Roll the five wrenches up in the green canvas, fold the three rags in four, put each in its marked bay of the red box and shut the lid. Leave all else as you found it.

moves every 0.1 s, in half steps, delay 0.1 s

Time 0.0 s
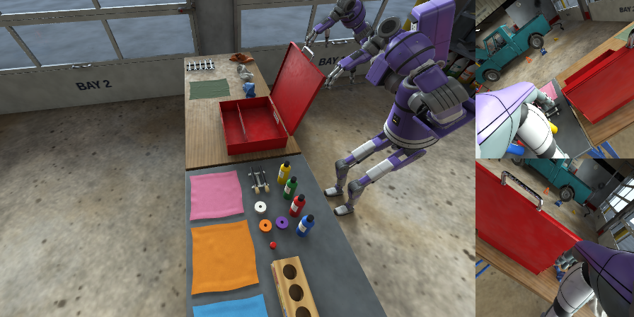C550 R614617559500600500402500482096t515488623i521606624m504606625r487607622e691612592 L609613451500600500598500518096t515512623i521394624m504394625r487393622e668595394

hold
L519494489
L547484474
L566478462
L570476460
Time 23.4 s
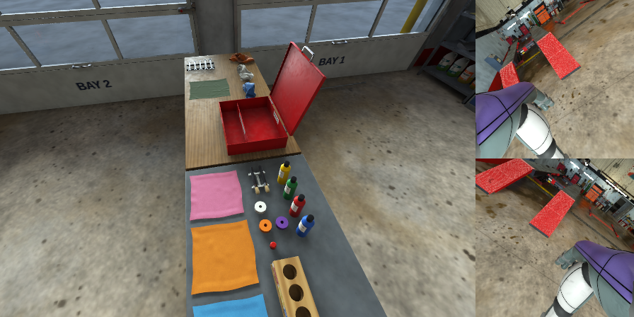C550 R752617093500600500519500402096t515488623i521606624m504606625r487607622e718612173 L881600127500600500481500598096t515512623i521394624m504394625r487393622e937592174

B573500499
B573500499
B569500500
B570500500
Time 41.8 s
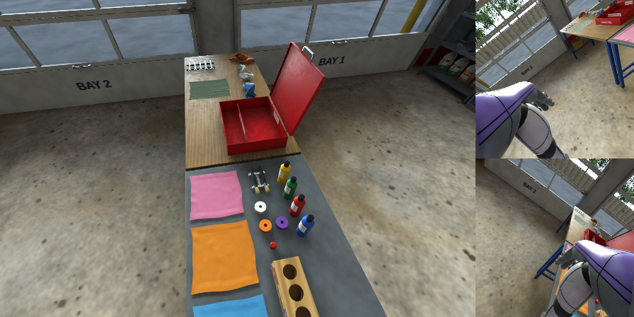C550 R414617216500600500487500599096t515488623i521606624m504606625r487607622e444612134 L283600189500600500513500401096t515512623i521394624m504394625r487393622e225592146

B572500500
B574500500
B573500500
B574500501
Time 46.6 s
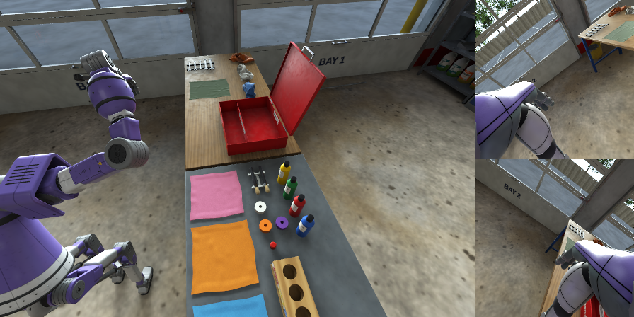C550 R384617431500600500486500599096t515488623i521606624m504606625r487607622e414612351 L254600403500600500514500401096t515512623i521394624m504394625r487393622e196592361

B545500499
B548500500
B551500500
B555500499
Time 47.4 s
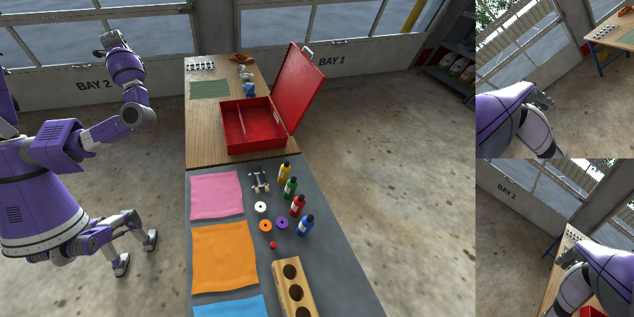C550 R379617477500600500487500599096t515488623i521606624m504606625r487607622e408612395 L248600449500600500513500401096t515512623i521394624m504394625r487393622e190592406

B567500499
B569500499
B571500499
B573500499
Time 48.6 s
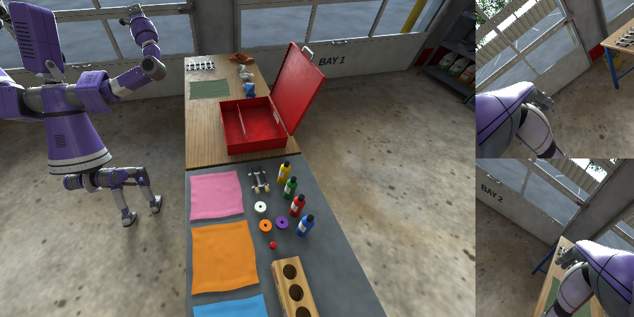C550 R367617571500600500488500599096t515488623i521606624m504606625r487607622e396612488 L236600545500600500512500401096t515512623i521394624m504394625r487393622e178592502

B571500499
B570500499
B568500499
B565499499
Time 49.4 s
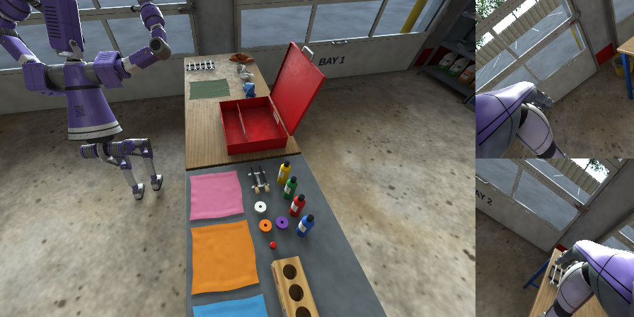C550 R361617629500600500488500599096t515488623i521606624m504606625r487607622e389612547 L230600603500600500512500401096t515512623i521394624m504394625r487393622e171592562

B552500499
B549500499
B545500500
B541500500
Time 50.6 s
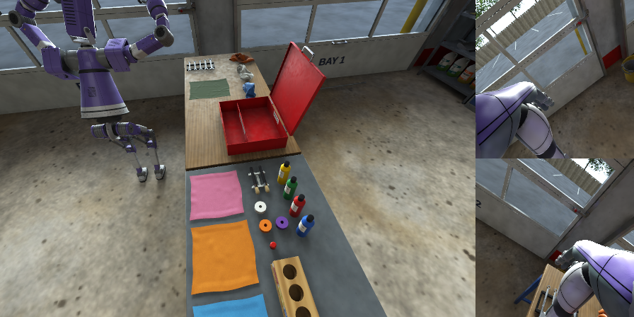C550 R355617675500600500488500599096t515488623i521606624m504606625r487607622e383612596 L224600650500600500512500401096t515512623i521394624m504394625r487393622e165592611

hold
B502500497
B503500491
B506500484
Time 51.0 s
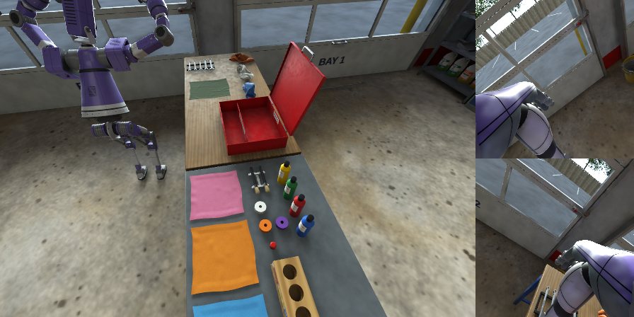C550 R356617677500600500489500599096t515488623i521606624m504606625r487607622e383612598 L225600652500600500511500401096t515512623i521394624m504394625r487393622e165592614

B508500477
B511499471
B513499465
B516500458
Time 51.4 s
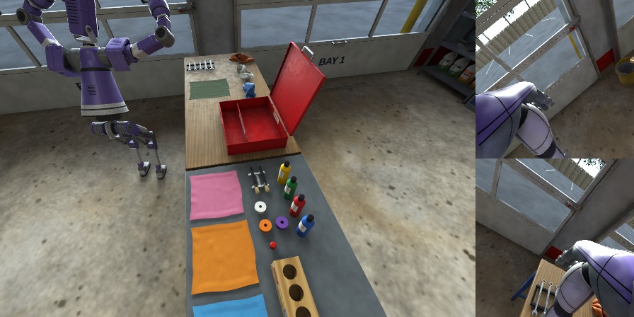C550 R364617673500600500496500600096t515488623i521606624m504606625r487607622e385612594 L231600659500600500503500400096t515512623i521394624m504394625r487393622e168592623

B518500453
B520499447
B521498442
B522498438
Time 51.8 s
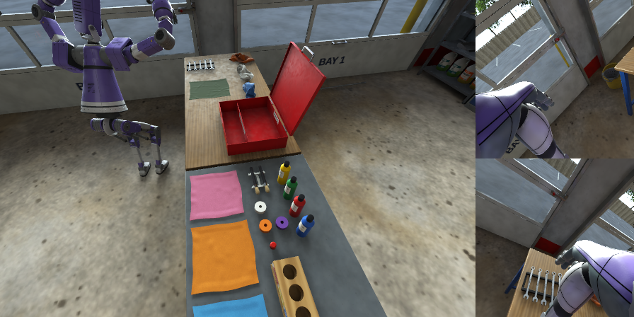C550 R379617665500600500512500599096t515488623i521606624m504606625r487607622e388612584 L246600671500600500488500401096t515512623i521394624m504394625r487393622e177592645

B524499434
B526499430
B527498427
B528498424
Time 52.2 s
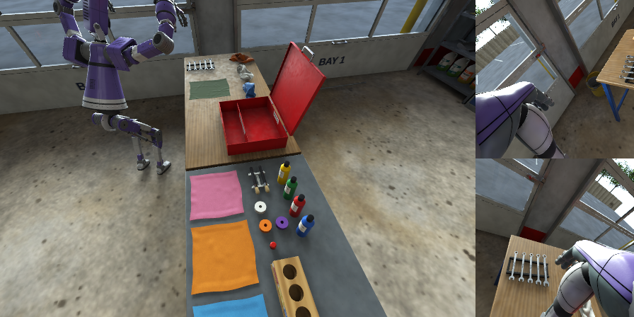C550 R397617650500600500532500595096t515488623i521606624m504606625r487607622e389612569 L268600684500600500468500405096t515512623i521394624m504394625r487393622e196592671

B530498420
B530498419
B530498419
B530498418
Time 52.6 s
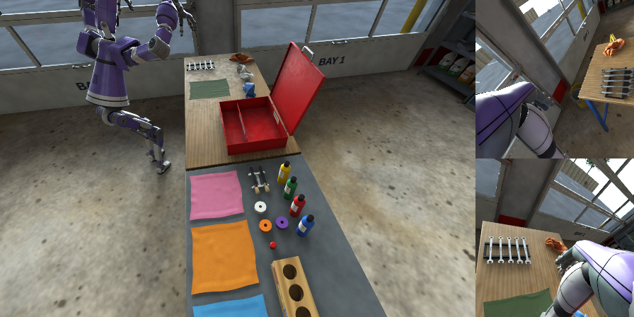C550 R415617629500600500554500584096t515488623i521606624m504606625r487607622e387612552 L298600693500600500446500416096t515512623i521394624m504394625r487393622e224592698

B531497415
B530497418
B531498418
B530498419
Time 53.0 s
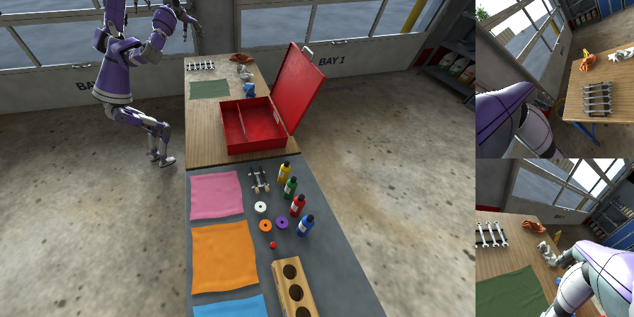C550 R427617602500600500574500568096t515488623i521606624m504606625r487607622e380612535 L330600693500600500426500433096t515512623i521394624m504394625r487393622e259592717

B529498421
B528498424
B527498426
B525498431
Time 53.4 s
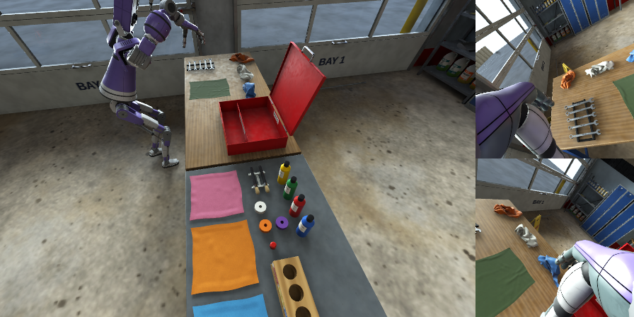C550 R431617575500600500588500548096t515488623i521606624m504606625r487607622e370612521 L359600687500600500412500452096t515512623i521394624m504394625r487393622e296592727

B524499435
B522499439
B520499445
B519499450
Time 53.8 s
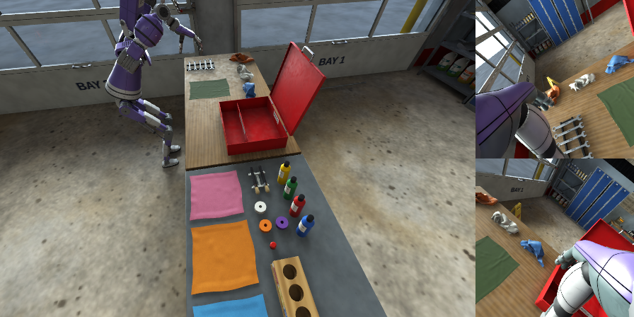C550 R430617552500600500595500530096t515488623i521606624m504606625r487607622e359612511 L381600677500600500405500470096t515512623i521394624m504394625r487393622e329592728

B517499455
B514499461
B512500468
B510500474
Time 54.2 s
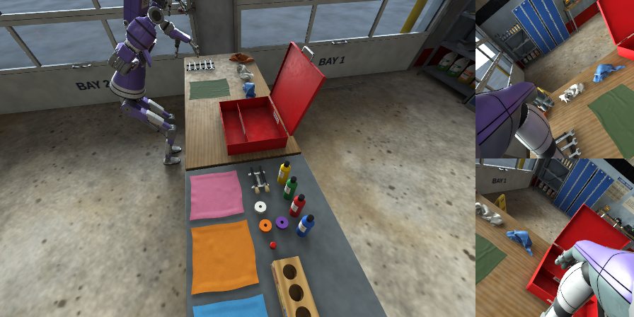C550 R427617537500600500599500517096t515488623i521606624m504606625r487607622e350612505 L395600667500600500401500483096t515512623i521394624m504394625r487393622e351592724

B507500480
B504500487
hold
hold
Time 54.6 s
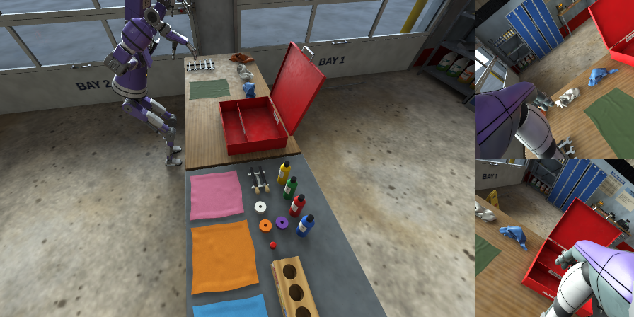C550 R425617532500600500599500512096t515488623i521606624m504606625r487607622e346612504 L400600663500600500401500488096t515512623i521394624m504394625r487393622e361592722

hold
hold
hold
L512530521r500503500
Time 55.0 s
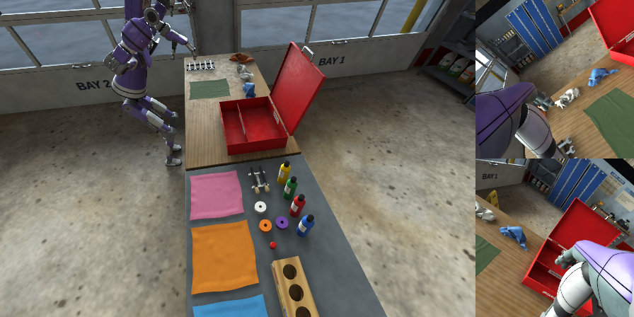C550 R425617532500600500599500512096t515488623i521606624m504606625r487607622e346612504 L399600663500600500401500488096t515512623i521394624m504394625r487393622e361592722

L521558543t500493502i500504501m500502500r500506500
L528568553500498500500t500498501i500502501r500502500
L527566552t500496501i500505501m500505500r500505500
L527568549500498500500t500495500i500506500m500505500r500505500
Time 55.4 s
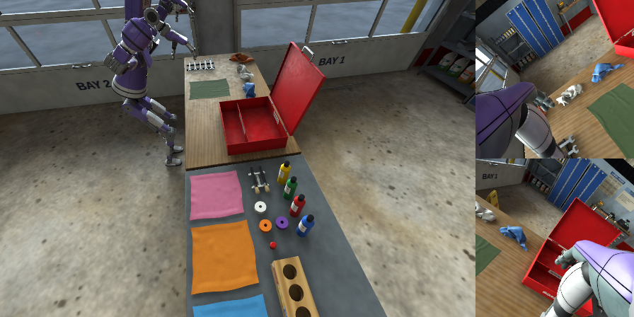C550 R425617532500600500599500512096t515488623i521606624m504606625r487607622e346612504 L404612672500600500401500487096t515509624i521397625m504396625r488397622e359600729

L527568549m500505500
L527568552i500504500m500505500r500505500e470550539
L527568552500498500500t500496500i500505500m500505500r500505500
L525566550t500494499i500505500m500505500r500505500
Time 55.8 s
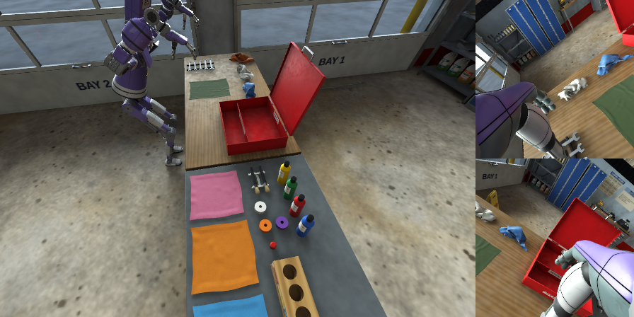C550 R425617532500600500599500512096t515488623i521606624m504606625r487607622e346612504 L410627683500600500401500487084t515502626i521404625m504402625r488404622e355612738

L525566550t500493499i500505500m500505500r500505500
L525568550500498500500t500497500i500505500m500505500r500505500
L527566549t500496500i500505500m500505500r500505500
L528568551t500496500i500505500m500505500r500505500
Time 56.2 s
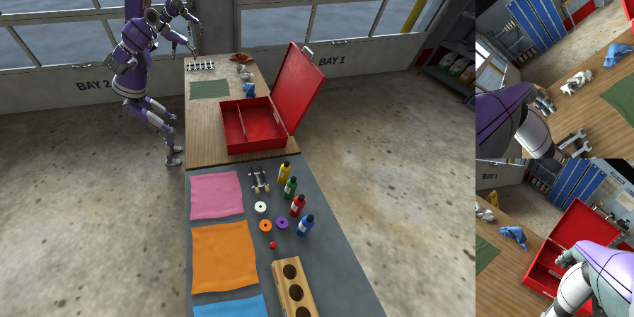C550 R425617532500600500599500512096t515488623i521606624m504606625r487607622e346612504 L415642694500600500401500485071t515496625i521411625m504409625r488411622e348622744

L527568552500498500500i500505500m500505500r500505500
L525566550t500496500i500505500m500505500r500505500
L525568550501498497500t500496500i500505500m500505500r500505500
L525568550t500496500i500505500m500505500r500505500
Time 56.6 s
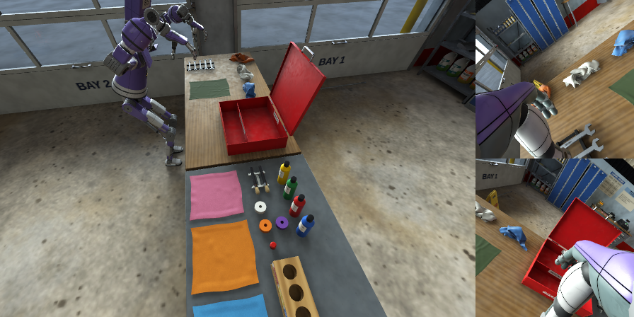C550 R425617532500600500599500512096t515488623i521606624m504606625r487607622e346612504 L421657705499600500401499485060t515491625i521418625m504415625r488417622e342630747

L525568550500498500500t500496500i500505500m500505500r500505500
L527568552t500496500i500505500m500505500r500504500e485510507
L527566549t500494500i500505500m500505500r500505500
L527564549501498497500i500505500m500505500r500505500
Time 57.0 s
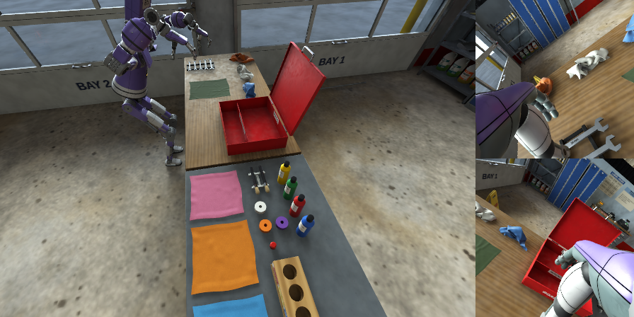C550 R425617532500600500599500512096t515488623i521606624m504606625r487607622e346612504 L427672717499600500401499483049t515486625i521424625m504421625r488423622e338635749

L523564547t500496500i500503500m500505500
L514538527t500496500
Li500502500m500501500
Lt500488498i500507499m500503499
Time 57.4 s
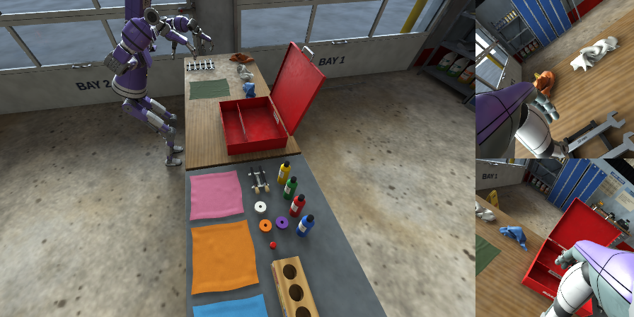C550 R425617532500600500599500512096t515488623i521606624m504606625r487607622e346612504 L431683725500600500402500483038t515481625i521428625m504427625r488427622e337637749

L500498500t500498500i500501500m500501500
L500504500i500498500m499500500
L504528495m500500501
L508552490t500501500i500499500m500501500r500501500
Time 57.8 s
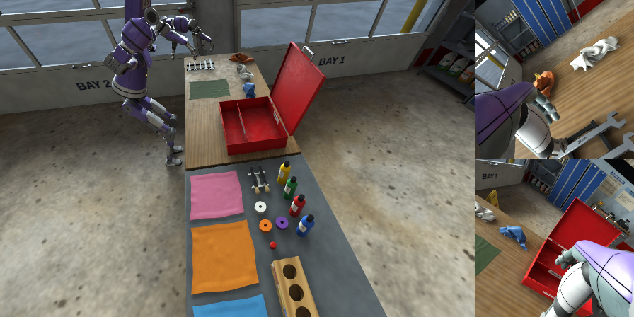C550 R425617532500600500599500512096t515488623i521606624m504606625r487607622e346612504 L431684724500600500402500483034t515477624i521429625m504428625r488427622e337638749

L510566489
L510566489500498500500t500499500i500499500r500502500
L510566489t500495499i500502500m500501500r500501500
L510560489t500499500i500501500
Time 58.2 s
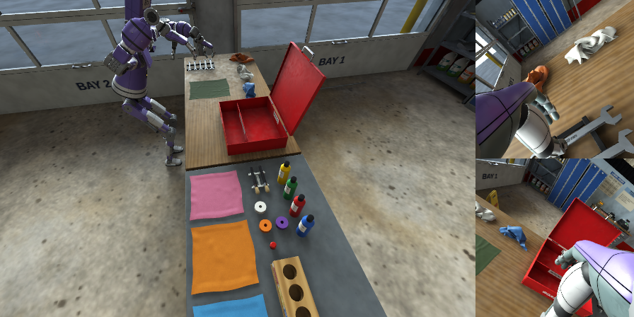C550 R425617532500600500599500512096t515488623i521606624m504606625r487607622e346612504 L433698722500600500402500482033t515477624i521428625m504429625r488429622e340641748

L506536494t500497500i500502500
L501512497t500502500i501500500
hold
hold
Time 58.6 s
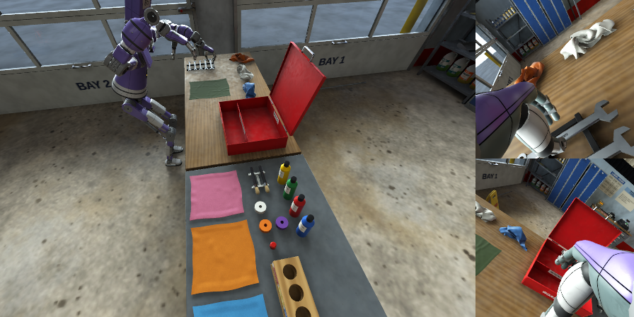C550 R425617532500600500599500512096t515488623i521606624m504606625r487607622e346612504 L434704721500600500402500482030t515476624i521430625m504430625r488429622e342643748

Lt500499500i499500500
L500504500t500500501i499500500
L500510500
L500512500
L498512501
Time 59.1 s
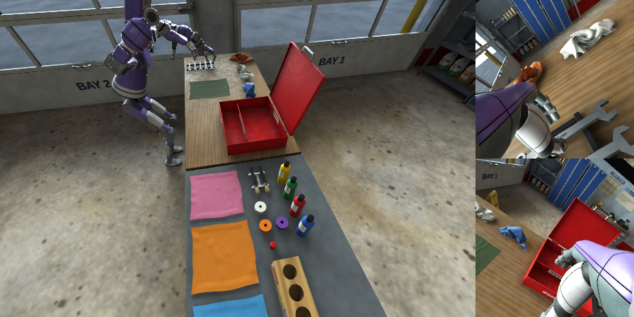C550 R425617532500600500599500512096t515488623i521606624m504606625r487607622e346612504 L434705721500600500402500482032t515477625i521430625m504430625r488429622e342643748

L498512501m500501500r500501500
L500510500t500499499
L500510500
L501512502
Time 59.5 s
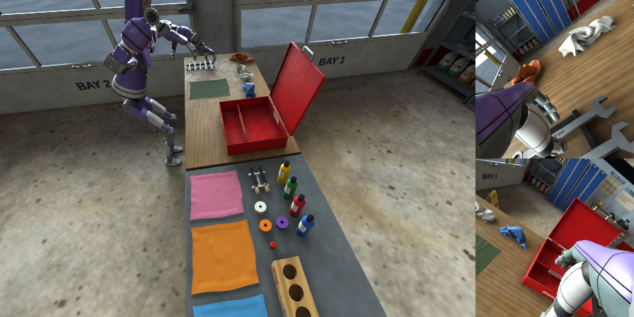C550 R425617532500600500599500512096t515488623i521606624m504606625r487607622e346612504 L434708721500600500402500482031t515476625i521430625m504430625r488430622e343644747

L501512502
L500512500t500496500i500502500m500501500
L500512500t500500501i500501500m500500501
L500510500498502501500t500497500i500502500m500501500
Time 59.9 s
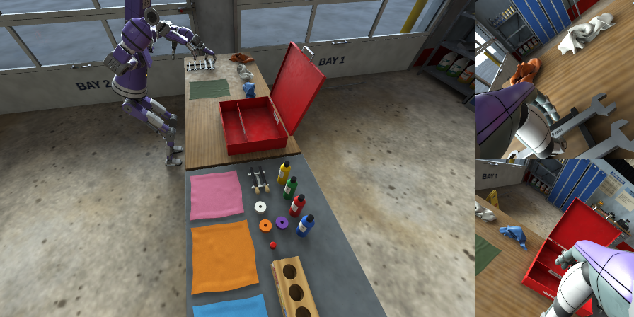C550 R425617532500600500599500512096t515488623i521606624m504606625r487607622e346612504 L434710721500600500402500482029t515475624i521430625m504431625r488430621e343645747

L500510500t500502500i501500500m500499500
L500508500500500500500i500499500
Li500499500
L499502498
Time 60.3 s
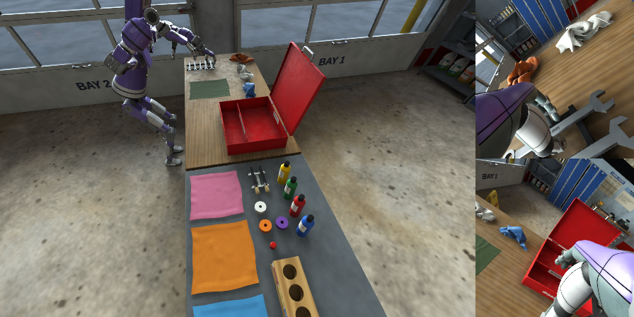C550 R425617532500600500599500512096t515488623i521606624m504606625r487607622e346612504 L434713721500600500402500482029t515475624i521431625m504430625r488430621e343646747

Lm500501500
hold
Lt500495500i500504500m500505500r500505500
Lm500505500
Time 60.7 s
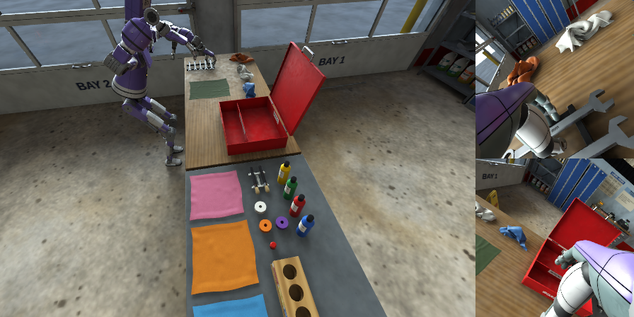C550 R425617532500600500599500512096t515488623i521606624m504606625r487607622e346612504 L434713721500600500402500482030t515476624i521431625m504431625r488430621e343646747

Li500504500m500505500r500505500
Lt500496500i500504500m500504500r500504500
Lt500496499i500502499m500501499
Lt500499500i500501500m500501500
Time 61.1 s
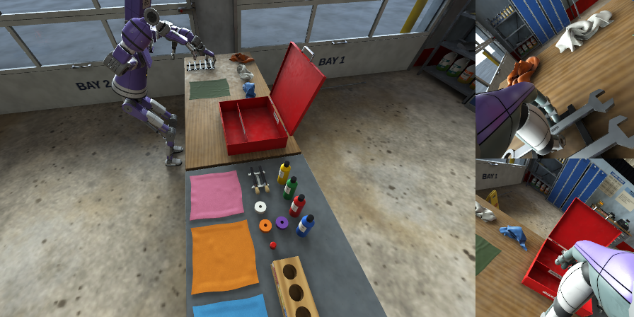C550 R425617532500600500599500512096t515488623i521606624m504606625r487607622e346612504 L434713721500600500402500482019t515470624i521436625m504437625r488436622e343646747

Lt500497500i500502500m500502500
Lt501490497i500506499m500504499
Lt500501500i500499500m500501500
Lt500497500i500501500m500501500r500505500
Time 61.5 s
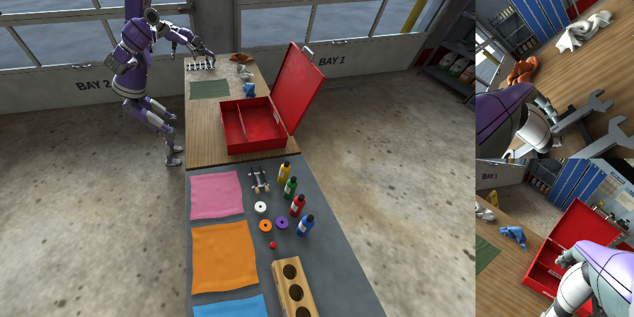C550 R425617532500600500599500512096t515488623i521606624m504606625r487607622e346612504 L434713721500600500402500482012t516466624i521439625m504439625r488438622e343646747

Lt500491498i500505499m500503499
Lt501482494i500509497m500505498
Lt502480492i499510496m500506497r500504498
Lt502479492i499511496m500507497r500504498
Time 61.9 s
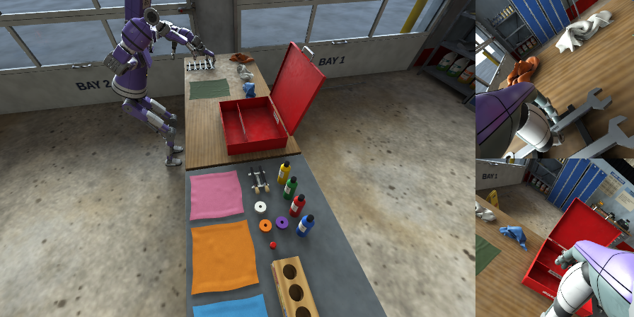C550 R425617532500600500599500512096t515488623i521606624m504606625r487607622e346612504 L434713721500600500402500482010t516465624i521439625m504440625r488441622e343646747

Li499512496
Lt500481493r500502499
Lm501506498
L500492500
L500480500e497488502
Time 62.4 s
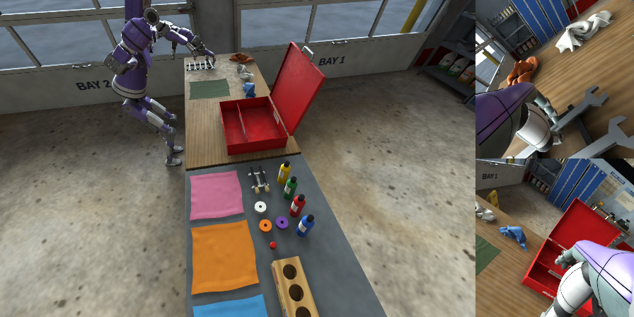C550 R425617532500600500599500512096t515488623i521606624m504606625r487607622e346612504 L434713721500600500402500482009t516465624i520439625m504440625r487442621e343646747

L501470497e497486502
L502466496e497488502
L501466486
L498466466
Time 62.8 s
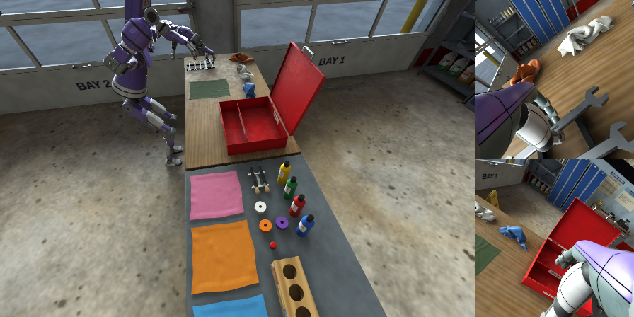C550 R425617532500600500599500512096t515488623i521606624m504606625r487607622e346612504 L434708721500600500402500482009t516464624i520439625m504440625r487442621e343643747

L498464450
L497464445
L496474435
L496488416500504500500
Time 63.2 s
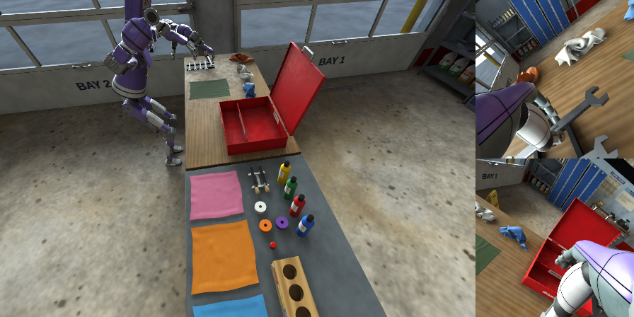C550 R425617532500600500599500512096t515488623i521606624m504606625r487607622e346612504 L434700711500600500402500482009t516464624i520439625m504440625r487442621e346642747

L496500404t499481493r501501500e551498481
L496502400500504500500
L497502402500506500500
L496502400500506500500
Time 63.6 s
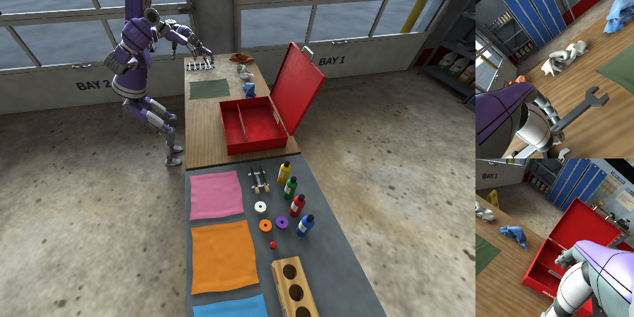C550 R425617532500600500599500512096t515488623i521606624m504606625r487607622e346612504 L433699692500600500401500485010t516464624i520439625m504440625r488441621e356642743

L496502400500504500500
L497502402500504500500e568504447
L495504398500506500500
L496502400500506500500
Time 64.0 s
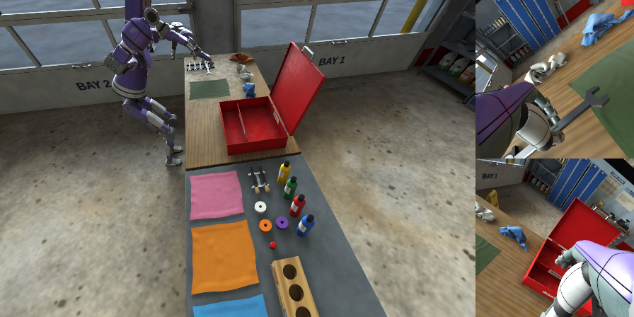C550 R425617532500600500599500512096t515488623i521606624m504606625r487607622e346612504 L432700669500600500401500488010t516465624i520439625m504440625r488441621e371644733

L496504404
L497502402500504500500e559506427
L496502400500506500500e554506423
L496500400e549506419
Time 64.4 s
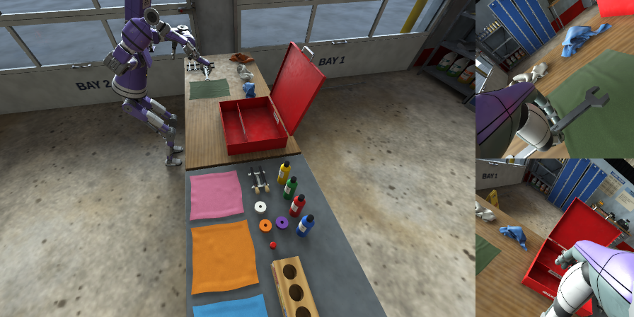C550 R425617532500600500599500512096t515488623i521606624m504606625r487607622e346612504 L432701648500600500400500492010t516465624i520439625m504440625r488441621e385647718

L495506414500504500500e538506428
L497516441
L499522459
L499524463
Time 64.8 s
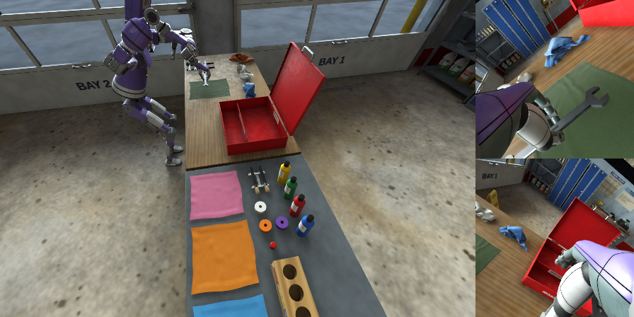C550 R425617532500600500599500512096t515488623i521606624m504606625r487607622e346612504 L431703629500600501400500495010t516465624i520439625m504440625r488441621e394649703

L498524462
L498524462
L500518472t498481492i500512496r500502499
L500508488
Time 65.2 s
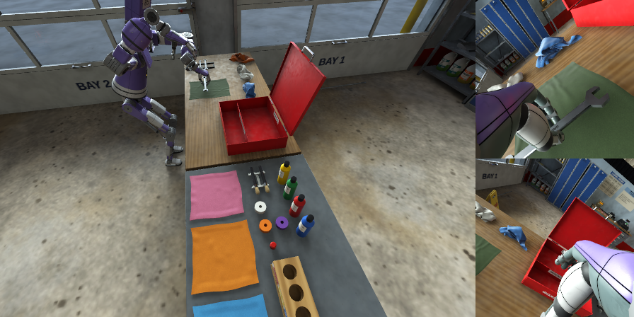C550 R425617532500600500599500512096t515488623i521606624m504606625r487607622e346612504 L431708621500600501400500495010t516465624i520439625m504440625r488441621e396653695

hold
hold
hold
L499506498499498498500
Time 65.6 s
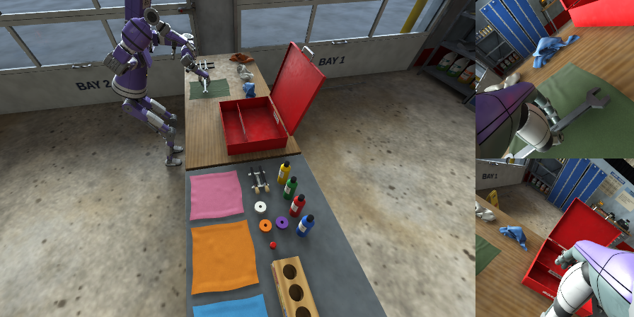C550 R425617532500600500599500512096t515488623i521606624m504606625r487607622e346612504 L431710620500600500400500495010t515465624i521439625m504440625r488441621e396654693

L498514497499496498500
L499516498500494500500e500504493
L499514498500494500500
L499508498
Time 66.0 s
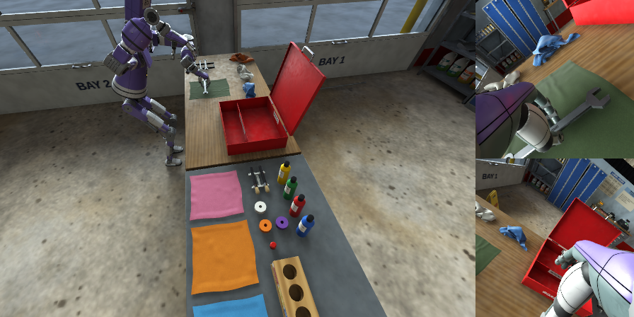C550 R425617532500600500599500512096t515488623i521606624m504606625r487607622e346612504 L431712619500600500400500492010t515465624i521440625m504440625r488441621e396655692

hold
hold
hold
L500500500
L500502500
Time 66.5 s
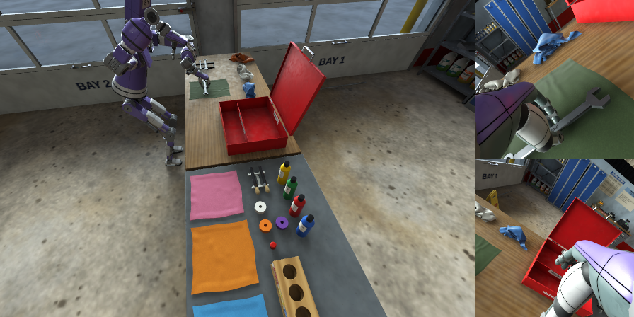C550 R425617532500600500599500512096t515488623i521606624m504606625r487607622e346612504 L431713619501600500400501491010t515465624i521439625m504440625r488441621e396656691

L500504500
L500504500
L500504500t500481493
L500504500
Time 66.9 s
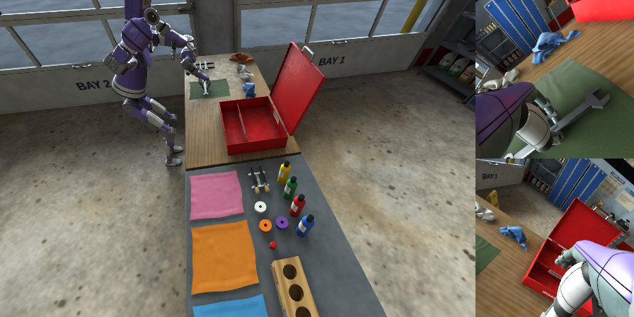C550 R425617532500600500599500512096t515488623i521606624m504606625r487607622e346612504 L431714619500600500400500491010t515465624i521439625m504440625r488441621e396656691

L500498500t502479492m500507497
hold
hold
hold
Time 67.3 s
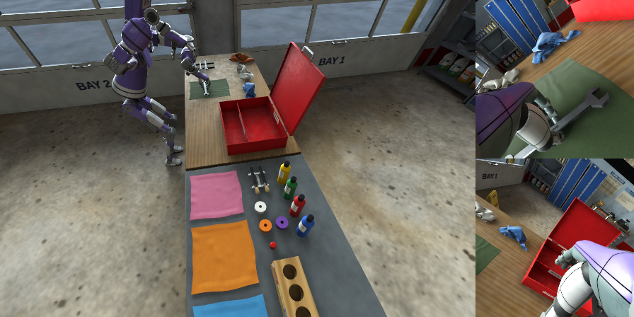C550 R425617532500600500599500512096t515488623i521606624m504606625r487607622e346612504 L431714619500600500400500491009t516465624i521439625m504440625r488441621e396656691

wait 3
L500500500t501482494i500511497m500506498r500501500
L500500500498500501500t500492497i500505498m500502499r500499500
Lt499502500i500499500m500498500r500496500
Lt499504500i500498500m500497500r500496500
